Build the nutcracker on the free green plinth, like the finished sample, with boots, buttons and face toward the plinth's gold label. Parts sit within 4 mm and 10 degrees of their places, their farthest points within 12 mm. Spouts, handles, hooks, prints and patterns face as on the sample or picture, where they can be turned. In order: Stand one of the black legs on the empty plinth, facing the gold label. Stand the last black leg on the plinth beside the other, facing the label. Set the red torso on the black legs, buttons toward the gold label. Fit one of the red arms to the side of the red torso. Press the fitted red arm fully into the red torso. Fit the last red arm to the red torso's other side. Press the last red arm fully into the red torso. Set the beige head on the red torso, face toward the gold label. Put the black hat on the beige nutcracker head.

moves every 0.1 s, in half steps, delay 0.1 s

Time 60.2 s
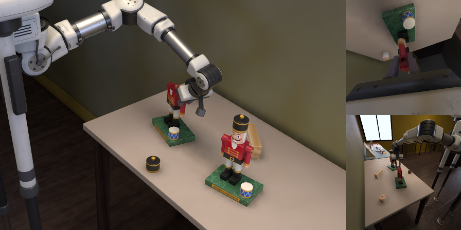C534 R519729613473578556410500457024e469653635

hold
hold
hold
R499502498500500500518
hold
hold
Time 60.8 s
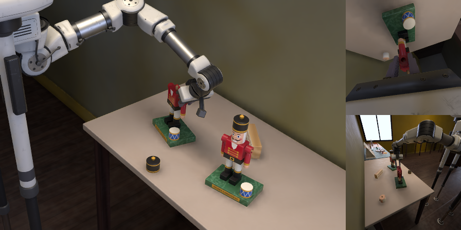C534 R520729612473578556410500457024e470654634

hold
hold
hold
hold
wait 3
R502492496
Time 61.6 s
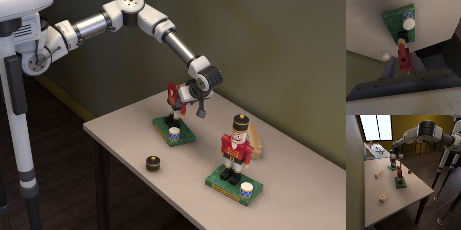C534 R520729612473578556410500457042e470654634

R505484490497496499506
R508474481495490496500
R508468479495480491519
R508464481491466485500
R505466485488454479532
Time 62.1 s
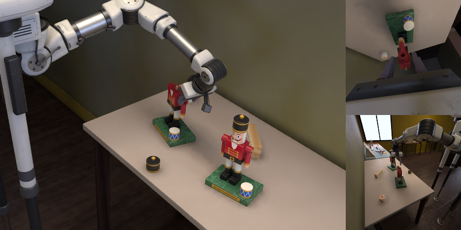C534 R521723609471581551415502447051e470652633

R501468495489446474500
R497472502491440470517
R494478513495438468500
R493484520498438469509
R491492524502436468500
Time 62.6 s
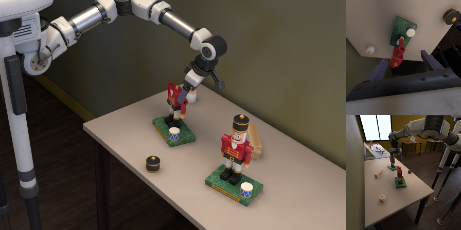C534 R521716609473592528455514412096e463648641

R490498527508436470500
R490508527512436469500e467494531
R491514524516436472500e475508529
R493520520516440476500e484508519
R496522516516448481503e494502506
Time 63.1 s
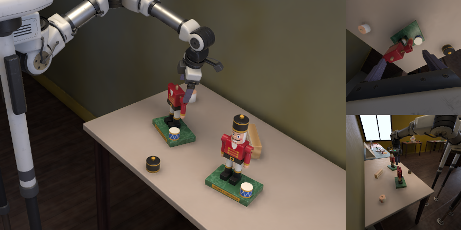C534 R518717616484596525516527405098e454645650

R497516511513462487500e500510504
R499510505509476492500e502522508
Re502520508
hold
R500500500500500500500
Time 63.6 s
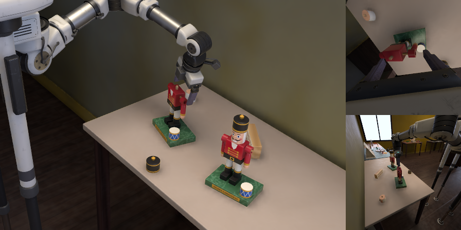C534 R518720618486595529541532415101e453648652

hold
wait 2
R498504501496500498491
R498510504493500497500
R496516509490500495500
R495518510487500494500
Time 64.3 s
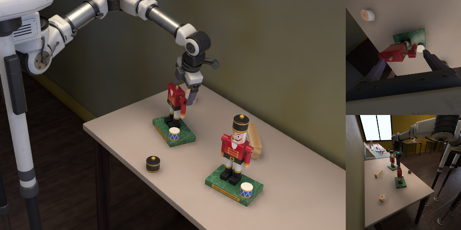C534 R518721618487595527542530414098e452649653

R493516509487500494500
R496512505491500496490
R499508503495500496500
R498506501496500498497
R500506500
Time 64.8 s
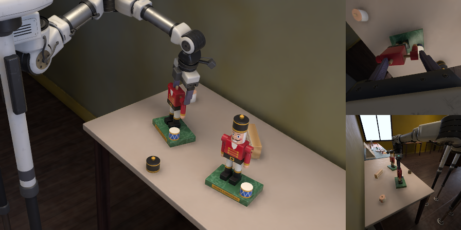C534 R517725620492598518543520412082e447652658

R500508500497500499495
R498508501
R498510501500500500493
R498510504501500502500
R499510503501500502494
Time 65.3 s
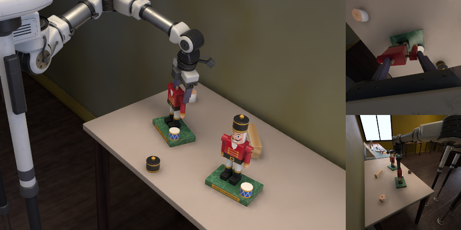C534 R516725621492598518543520412071e446652659

R499510503499498503500
R499510503499498503493
R498510504501500502500
R498510504501500502500
hold
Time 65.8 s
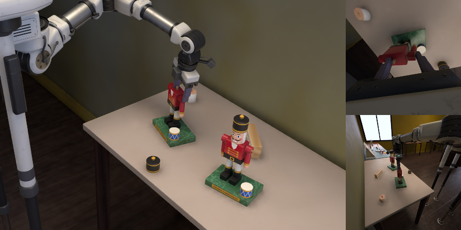C534 R516725621490598520543522413064e447652658

R498510504500500500494
hold
hold
hold
R501502502500500500500
hold
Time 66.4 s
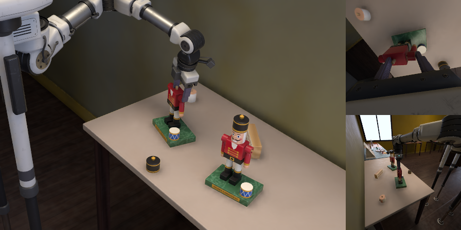C534 R516725622491598520543522413064e447652658

hold
R500502500
R500500500
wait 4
R500500500500500500510
hold
R500500500504500502514
R501502497508500505500
R501504497514500508500
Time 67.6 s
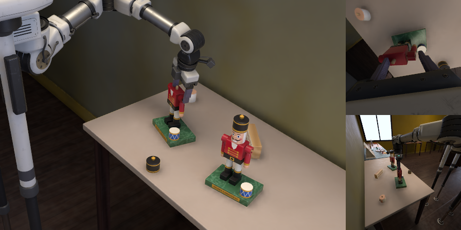C534 R516725622490597520543523413078e447651658

R498506501522500510500
R499508503520502509496
R499508503
R499508503501500502493
R498508501
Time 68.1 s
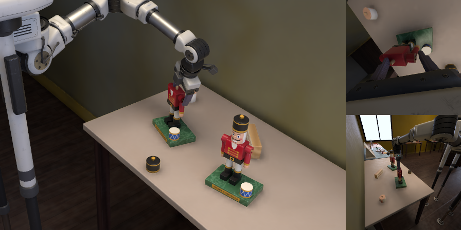C534 R516726622484593533541537416078e453650653

R499510498497500499495
R500510500497500499500
R500510500497500499494
R500510500500500500500
R498510501500500500490
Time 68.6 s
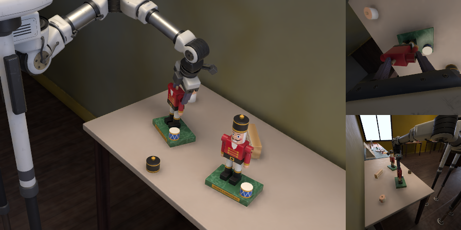C534 R516726622484593534541537417066e453650653

R498510501498500501490
R498510501498500501490
R499510503
R499510503498498501500
hold
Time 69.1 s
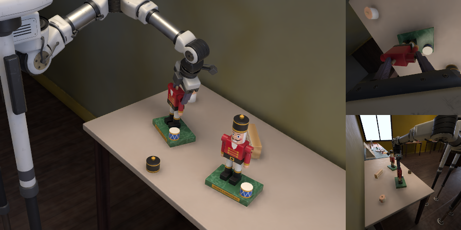C534 R516726622484592534541538417066e454650652

hold
R501502502500500500500
hold
hold
R500502500
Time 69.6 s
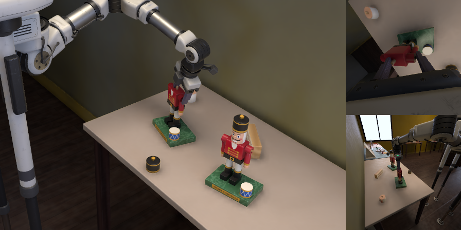C534 R516726623483593534541538417066e454650652

R500500500
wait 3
R500500500500500500510
hold
R500500500500500500506
R500500500503500501500
R499498498505500504506
R501496497505500504500
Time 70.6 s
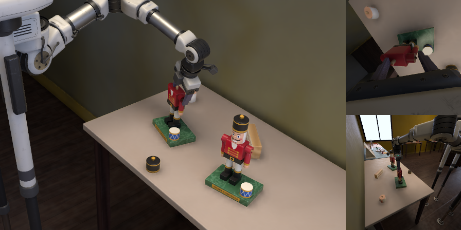C534 R516726623483592535541539417072e454650652

R502492496
hold
hold
R500498500
hold
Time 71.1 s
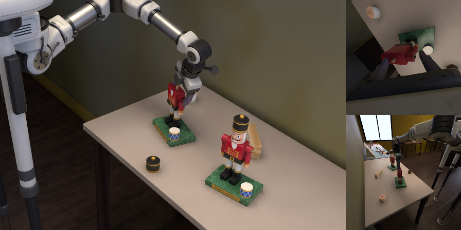C534 R516725622481591537540541418082e455649651

R500500500
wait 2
R500498500
R504492500
R511486503499500498497
R525482515496498498500
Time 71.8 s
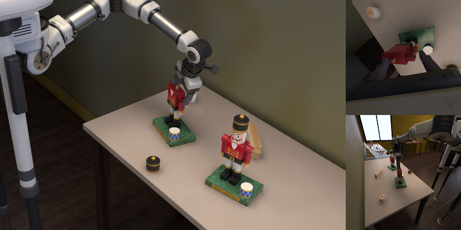C534 R516724622481591536541541418082e455649651

R537484534492496495500
R546498561487494494500
R548516583485492490494
R538536598484490489500
R527552607484490489500
